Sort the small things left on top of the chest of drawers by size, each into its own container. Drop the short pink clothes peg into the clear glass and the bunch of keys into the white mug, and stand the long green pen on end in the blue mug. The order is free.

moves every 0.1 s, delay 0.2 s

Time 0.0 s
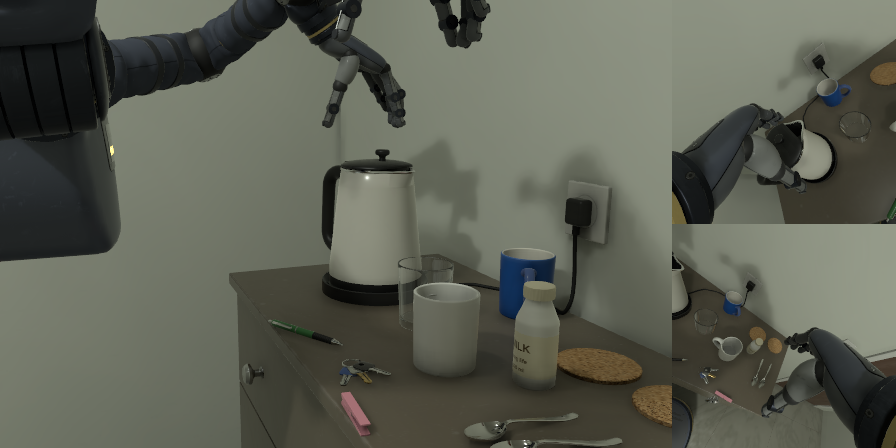C511 R513485403500600500593500536096t515488623i521606624m504606625r487607622l472604602e459434319 L509509498500600500407500464096t515512623i521394624m504394625r487393622l472396602e437482551

hold
R500498500 L500498500
R500492500e500493500 L500492500e500493500
R500485500e500484500 L500485500e500485500
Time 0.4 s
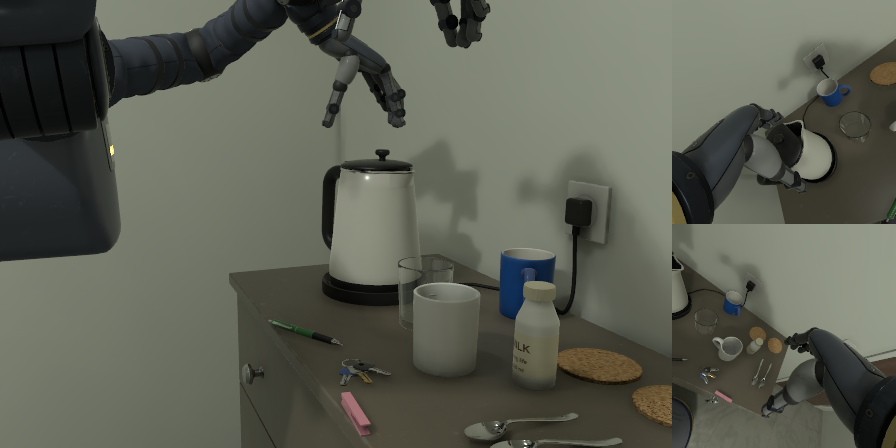C511 R513485403500600500593500536096t515488623i521606624m504606625r487607622l472604602e459434319 L509508498500600500407500464096t515512623i521394624m504394625r487393622l472396602e437482551

R499479500e500479500 L500479500e500479500
R499475500e499479500 L499475500e500477500
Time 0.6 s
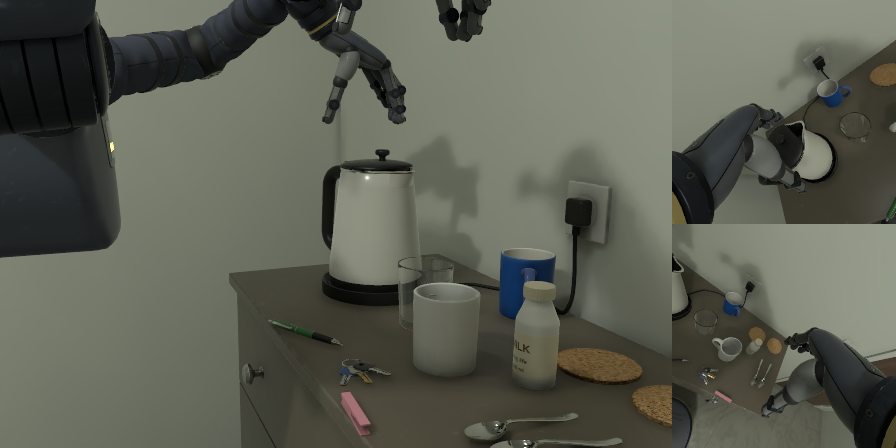C511 R514480403500600500593500536096t515488623i521606624m504606625r487607622l472604602e459430319 L509504498500600500407500464096t515512623i521394624m504394625r487393622l472396602e437479551

R500475500e499480500 L499475500e500478499
R500480500e500481500 L500479500e500480500
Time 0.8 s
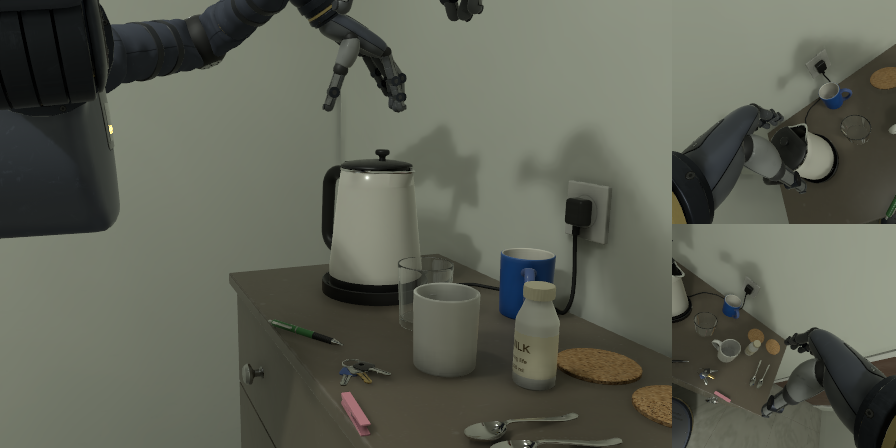C511 R513476403500600500593500536096t515488623i521606624m504606625r487607622l472604602e459426319 L509499498500600500407500464096t515512623i521394624m504394625r487393622l472396602e437473551

R500482500e500481500 L500482500e500481500
R500481500e500481500 L500482500e500481500
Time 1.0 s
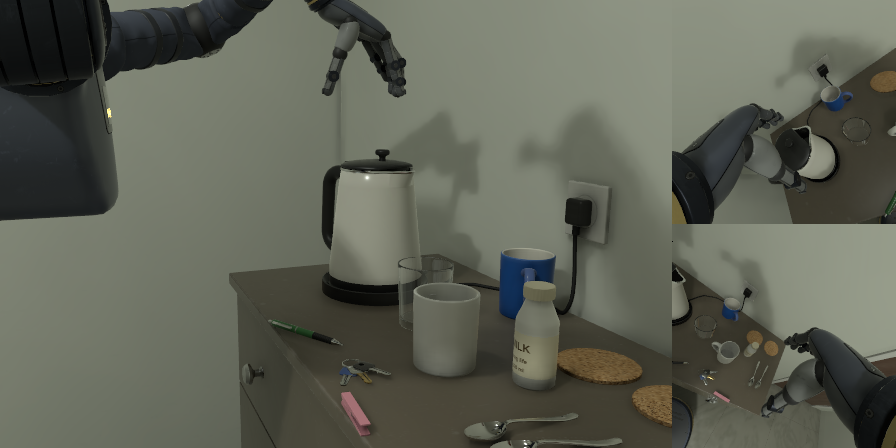C511 R513471403500600500593500536096t515488623i521606624m504606625r487607622l472604602e459422319 L509495498500600500407500464096t515512623i521394624m504394625r487393622l472396602e437469550

R500480500e500481500 L500481500e500481500
R500481500e500481500 L500481500e500481500
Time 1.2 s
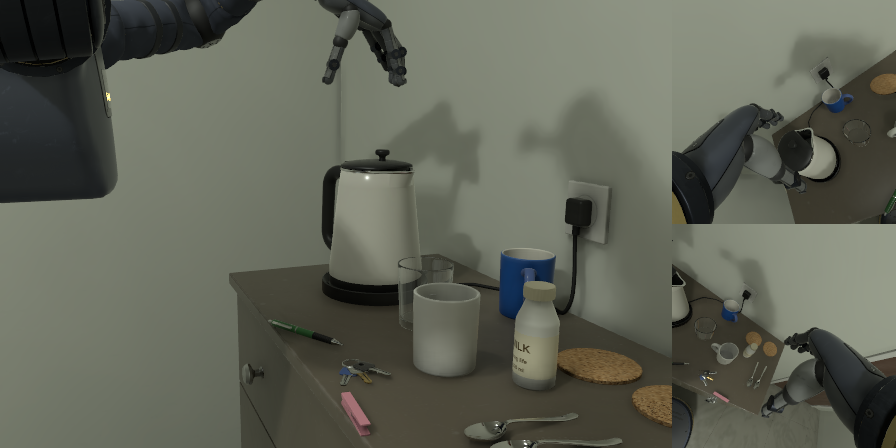C511 R513466403500600500593500536096t515488623i521606624m504606625r487607622l472604602e459417319 L509490498500600500407500464096t515512623i521394624m504394625r487393622l472396602e437465550

R500481500e500481500 L500481499e500481500
R500482500e500481500 L500481500e500482500
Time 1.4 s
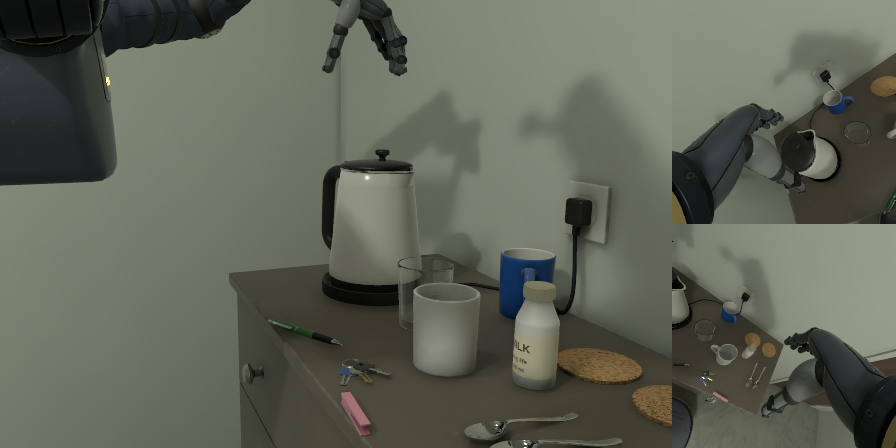C511 R513463403500600500593500536096t515488623i521606624m504606625r487607622l472604602e459413319 L509486499500600500407500464096t515512623i521394624m504394625r487393622l472396602e437461550

R500482500e500481500 L500482500e500482500
R500484500e501481499 L500484500e500483501
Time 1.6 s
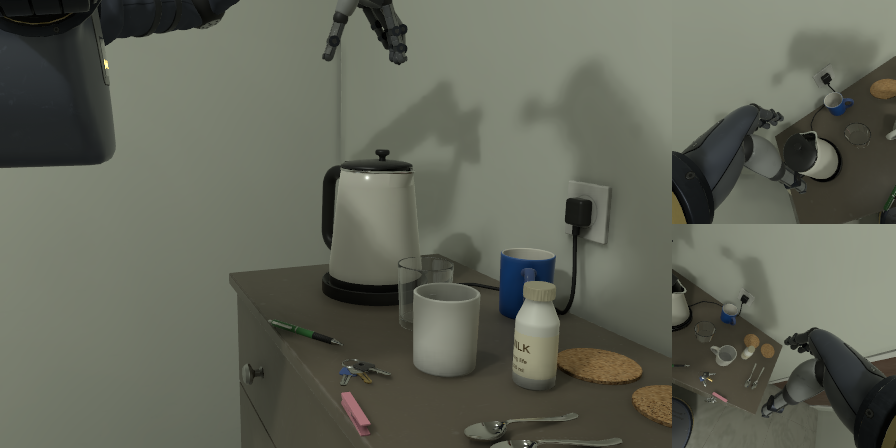C511 R513458403500600500593500536096t515488623i521606624m504606625r487607622l472604602e459409319 L509481498500600500407500464096t515512623i521394624m504394625r487393622l472396602e437456550

R500489500e501482499 L499489500e499485501
L499495500
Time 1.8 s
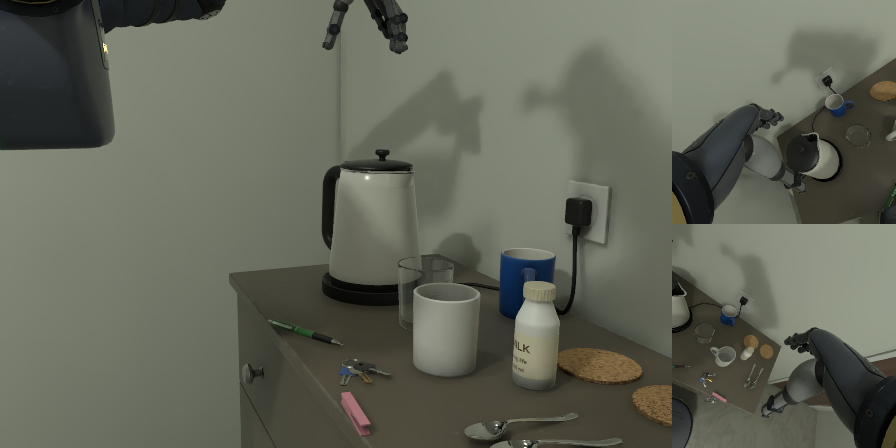C511 R513455403500600500593500536096t515488623i521606624m504606625r487607622l472604602e459405319 L509479498500600500407500464096t515512623i521394624m504394625r487393622l472396602e437453550

R499499500 L500499500
hold
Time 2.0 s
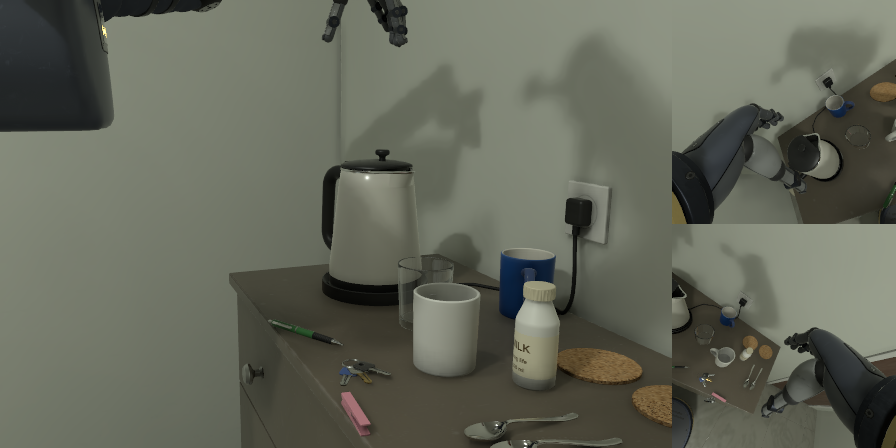C511 R513454403500600500593500536096t515488623i521606624m504606625r487607622l472604602e459402319 L509477498500600500407500464096t515512623i521394624m504394625r487393622l472396602e437451551

hold
hold
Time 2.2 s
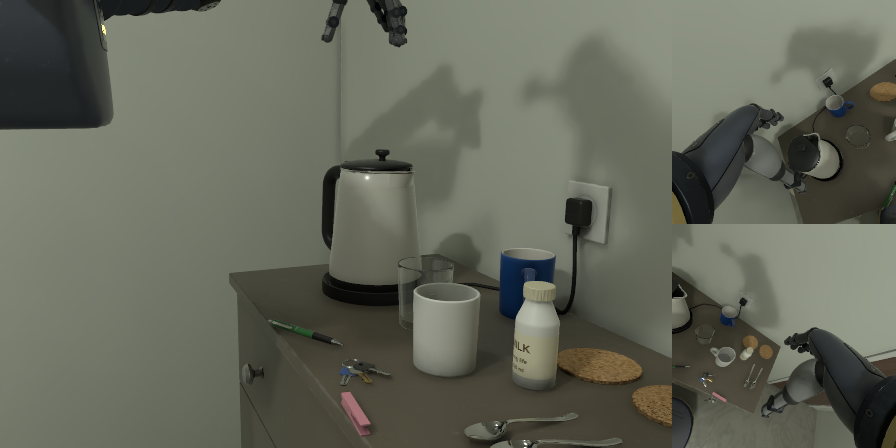C511 R513454403500600500593500536096t515488623i521606624m504606625r487607622l472604602e459402319 L509478498500600500407500464096t515512623i521394624m504394625r487393622l472396602e437451551

hold
Li499500500m500508500r500503501
Li497500500m500530494r500525500l501510505
Li495500500m501553474r501555484l504540505
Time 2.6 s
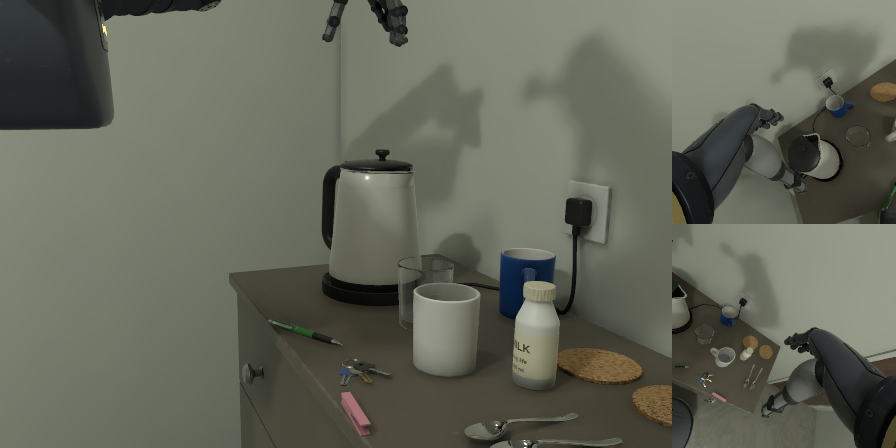C511 R513454403500600500593500536096t515488623i521606624m504606625r487607622l472604602e459402319 L509477498500600500407500464096t515512623i521394624m504394625r487393622l472396602e437451551

Li495500500m502550454r502558458l507562483
Lm502528458r502536448l506551456
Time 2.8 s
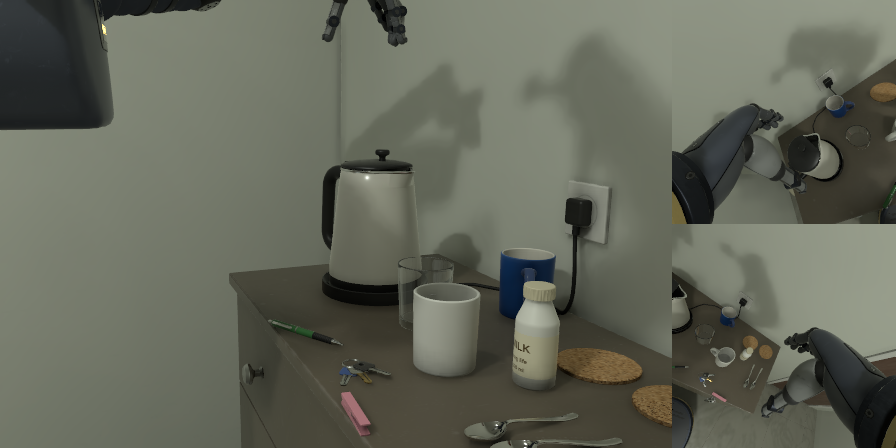C511 R513454403500600500593500536096t515488623i521606624m504606625r487607622l472604602e459402319 L509477498500600500407500464086t515512623i518395624m504428617r488424620l473412609e437451551

Lr501511463l503523457
Ll500501475
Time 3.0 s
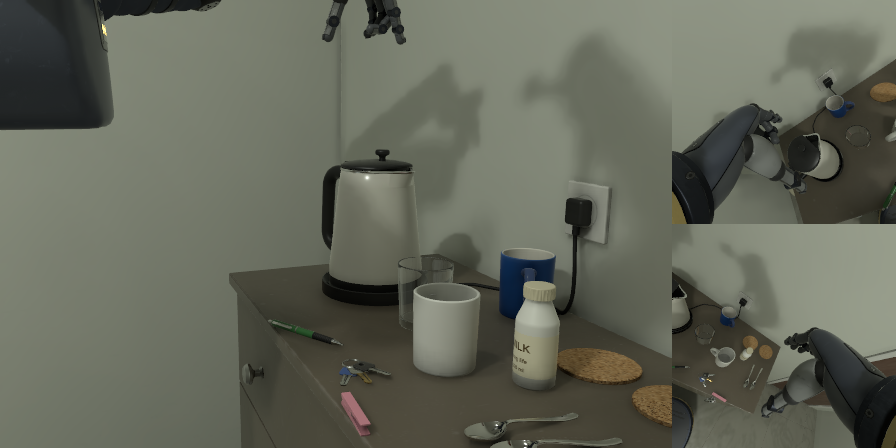C511 R513454403500600500593500536096t515488623i521606624m504606625r487607622l472604602e459402319 L509477498500600500407500464072t515512623i515395624m506455582r489459582l478459586e437451551

Lm500501498l500499494
Lr501500499l501500498
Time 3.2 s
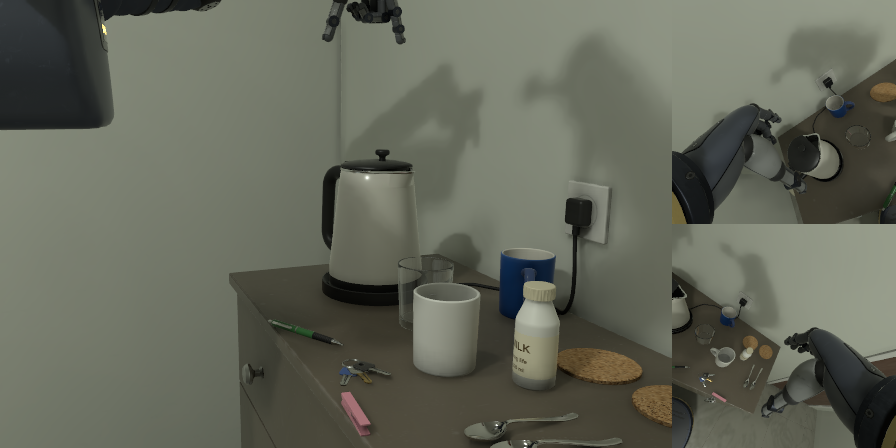C511 R513454403500600500593500536096t515488623i521606624m504606625r487607622l472604602e459402319 L509477498500600500407500464072t515512623i515395624m506456576r489460569l479462565e437451551

Ll501500498
Lr500500499
